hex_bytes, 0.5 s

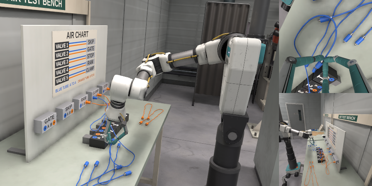R -88 524 1076, -12 95 29, -99 -13 3, 2, tips 0 -11 199, 0 1 199, -8 5 198. Base. Camera 607, 2 26 97, 100 -7 0

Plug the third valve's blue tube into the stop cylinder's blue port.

5B69833E87E07D8652FF3800800800800800800800800800800800800
